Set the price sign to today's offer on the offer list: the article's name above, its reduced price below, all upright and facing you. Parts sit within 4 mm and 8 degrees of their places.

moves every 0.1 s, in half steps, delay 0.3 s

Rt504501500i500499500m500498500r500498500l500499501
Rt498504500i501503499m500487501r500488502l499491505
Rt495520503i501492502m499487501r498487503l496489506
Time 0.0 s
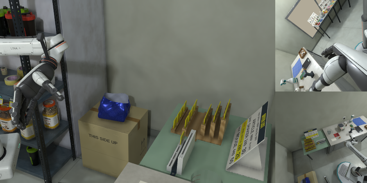C528 R418626459543534416414543473136t521485675i530648677m506649678r482650673l460647646e321612536

Rt492530504i501490503m499487501r495486502l497489505
Rt496531503m500487500r495486501l497488505
Rt500531500i500494501m500487499r497486501l498488504
Rt504530498i500497500m500487499r499487500l498488504
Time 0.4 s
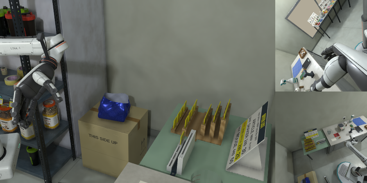C528 R418626459543534416414543473121t518498677i531644678m505637679r481637675l457637651e321612536

Rt505527497i500497500m500489500r501487500l498488503
Rt505526495i500495500m500491500r501487499l499488503
Rt505525494i499494501m501491500r502487499l499488502
Rt504524493i499494501m501491500r502488498l500488502
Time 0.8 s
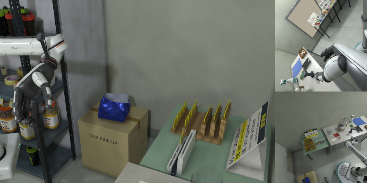C528 R419626459543534416414543473068t519539678i531636680m505620678r477619676l454622657e321612536

Rt504522492i500495500m500491500r502488498l502488501
Rt503515493i500498500m500493500r502488497l503489501
Ri500498500r501488497l504489500
R498494500i500497500r501488496l504489500
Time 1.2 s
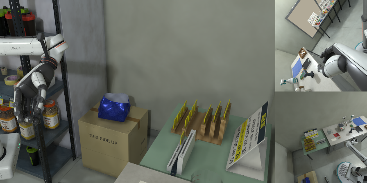C528 R418626459543534416414543473026t524571671i530628681m506607678r479602674l453605660e321612536

R498484500r501488496l505490499e500484500
R500470500r502489495l505490499e500468500
R500456500i500498500r502489495l504490498e500458500
R498448500r502489494l504490498e502458500
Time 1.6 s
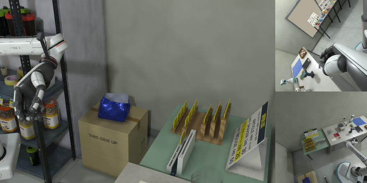C528 R418625458543534416414543473010t527582665i530624681m506602678r481586670l458591660e321612536

R498448500i500498499r501490494l504490497e502458500
R498454500i500498499r501490494l504490497e500458500
R500460500i500498499r501490493l504490496e500458500
R500458500i500496499r502491493l504490496e500458500
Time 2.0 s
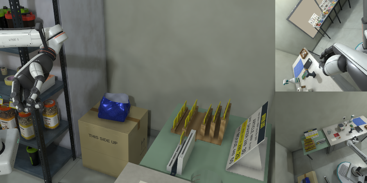C528 R418617458543534416414543473009t527582665i530622681m506602678r483573663l463578658e321604536

R498456501i500495499r502491493l505491496e500458500
R498458501i500495499r502492492l505491495e498458500
R498458500i500496499r502492492e500458500
R500462500r501492492e500458500
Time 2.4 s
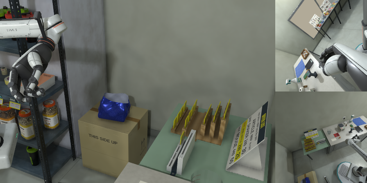C528 R419606458543534416414543473006t527582665i530618679m506602678r485558653l468563653e321595536

R500470500r501492492l503497497e498458500
R498484500r500493491e498472500
R498496500r501493491l503498497
Rr501494491l503498497
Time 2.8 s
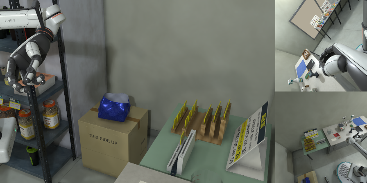C528 R419598459543534416414543473004t527582665i530613678m506602678r487547643l471555649e321586536

Rr501494491l503498497
Rr501494491l503497497
Rr500495491l504498497
Rr500496491l504498497 B504500497
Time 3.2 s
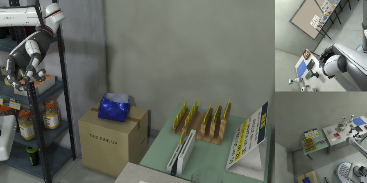C528 R419597459543534416414543473004t527582665i530613678m506602678r488539632l472551644e321582536

Rr500498493 B512501491
Rr500499494l503499497 B524502484
Rr500500495 B535504477
Rr500500496l504499497 B545504470
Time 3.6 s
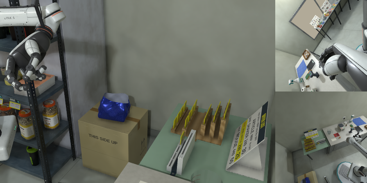C528 R419596458542533416414543474004t527582665i530613678m506602678r488533620l473547640e321582536

Rr500501496l504499497 B553504464
Rr500501496l504499497 B559504459
Rr500501496l504499497 B564504456
Rr500501496l504499497 B567504454
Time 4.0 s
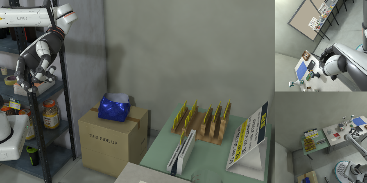C528 R427596455537534413412543479004t527582665i530613678m506602678r488533615l473545638e335582538

Rr500501496l504499497 B567505454
Rr500501496l504499497 B564505456
Rr499501497l504499497 B559504459
Rr499502497l504499497 B553503464
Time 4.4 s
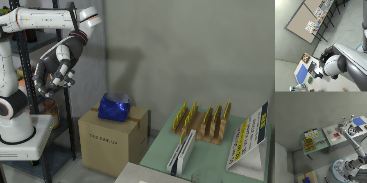C528 R442596445526534409410543491004t527582665i530613678m506602678r489535609l473544634e361582540

Rr499502497l504499497 B546503469
Rr500502497l504499497 B536503475
Rr500502497l503499497 B525503482
Rr500502497l503500497 B514502490
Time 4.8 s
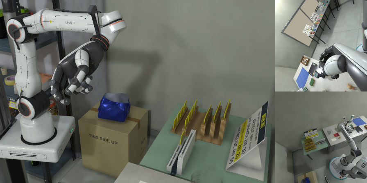C528 R457597434513534407410543503004t527582665i530613678m506602678r488537603l474542631e387582539

Rr499502497l503500497
Rr499502497l504499496
Rr499502497l504499496
Rr500502497l503499496
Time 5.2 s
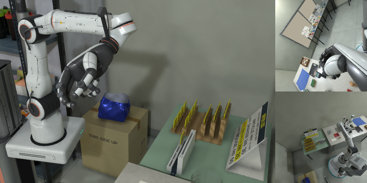C528 R461597430509534406410543507004t527582665i530613678m506602678r488539599l474541629e398582538

Rr500502497l503499496
Rr500502498l503500496
Rr499503498l503500496
Rr499503498l503500496
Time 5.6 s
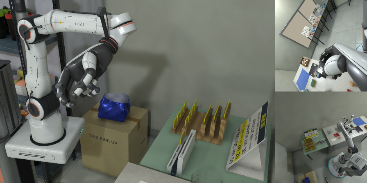C528 R461597429509534406410543507004t527582665i530613678m506602678r488542593l475540624e399582537

Rr499503498l503499496
Rr499503498l503499496
R502502502500498500500r500502498l503499496
R508506501502496502500r500502498
R512510502506494503500r500502498l503500497
R514512502507492505500r499503499l503500497
R517514504507490505500r499503499l502500497
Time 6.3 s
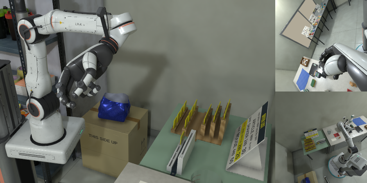C528 R461597430509534406410543507004t527582665i530613678m506602678r487548587l476539618e398582538

R523520505509486507500r499503499l502500497
R531526506511482509500l502500497
R540534511516478510500l502500497
R548540513518474514500l502500497
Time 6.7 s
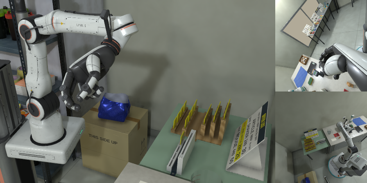C528 R465600430513538409408540504004t527582665i530613678m506602678r486552584l476538615e399582537

R551542515518472514500l502500497
R551546519518472514500l502500497
R549544521518472512500l502500497
R552546523518470512500l502500497
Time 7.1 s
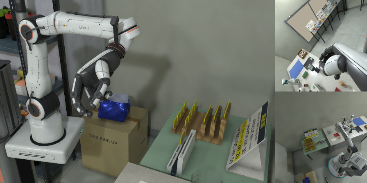C528 R474608432523549416406532493004t527582665i530613678m506602678r486554583l476538612e401583537

R552544527518468512500l502500497
R551544529516468512500l502501497
R549544532516468512500l502501497
R549546535518468510500l503501497
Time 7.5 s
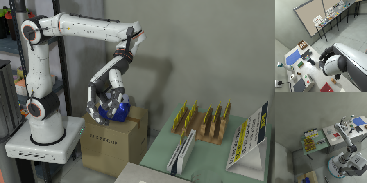C528 R486618437534562429406525477004t527582665i530613678m506602678r486554583l476538610e403583536

R549544535518468510500l503500496
R548544538516468510500
R548542542516466510500l502500496
R547542544515466508500
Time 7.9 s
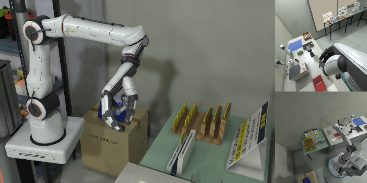C528 R498629445542573446411520458004t527582665i530613678m506602678r486554583l475539608e405583536

R545540544513468508500l502501497
R545542548513466508500l503501497
R545540550513466506500l503501497
R544540552515466504500l502501497
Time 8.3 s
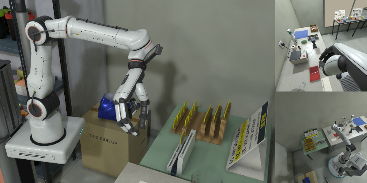C528 R509639455546582466422519440004t527582665i530613678m506602678r486554583l475539605e407583535

R544538554515466504500l502501497
R542536557513466504500l502501497
R543536559511464505500l502501497
R541534559510464503500l502501497
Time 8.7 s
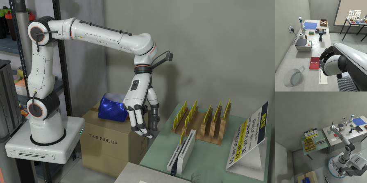C528 R520649467547587485438521425004t527582665i530613678m506602678r486554583l475539602e409584535

R539532561512466502500l502501497
R539532563512466502500l502501497
R539532565510464501500l502501497
R537528565510464499500l502501497
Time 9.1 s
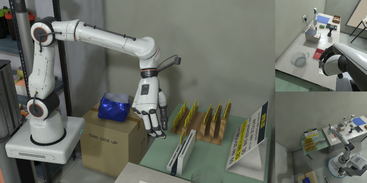C528 R529658481544590504458525413004t527582665i530613678m506602678r486554583l474540599e412584535

R538526567510464497500l502501497
R538526569510464497500l502501497
R536524572510466497500l502501497
R536522572507464495500l502501497
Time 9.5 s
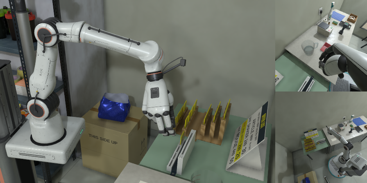C528 R537664494540590520478530407004t527582665i530613678m506602678r486554583l474541596e415585535

R536520572507464493500l501501497
R535520574507464491500l501501497
R537516576507466491500l501501497
R535514576507466489500l502502497
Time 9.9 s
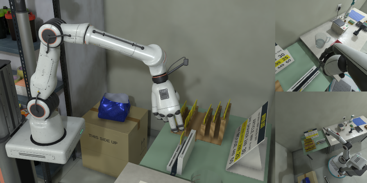C528 R546671512532587537507537407004t527582665i530613678m506602678r486554583l474542593e418586536

R537514574506466487500
R537512574504466485500l501502498
R537510576502466486500l501502497
R537508578502466484500
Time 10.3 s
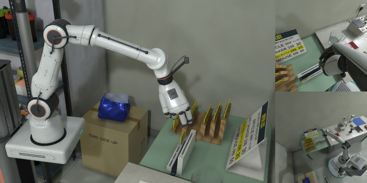C528 R554675529525584548532539414004t527582665i530613678m506602678r486554583l473543590e423587537

R537508576501468482500l501501497
R537506574501470480500l501502497
R539504573501472478500
R541504575499472478500l501502498
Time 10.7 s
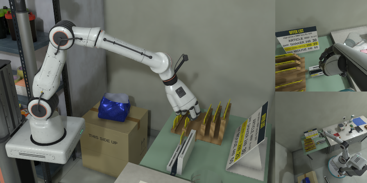C528 R562678546519582555557536426004t527582665i530613678m506602678r486554583l473545587e427589538

R543502573497472476500l501502498
R542502571494474475500l501502498
R544502571494476471500l501502498
R546504570492480471500l501502498
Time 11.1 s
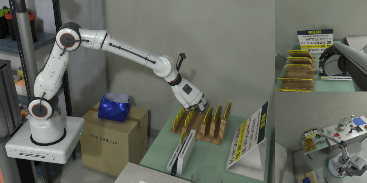C528 R571680563517580558577526442004t527582665i530613678m506602678r486554583l472547584e433591541

R548506566490482471500l500502498
R547508564486484470500l500502498
R547510560484486470500l500502498
R544512554482490472500l501502498
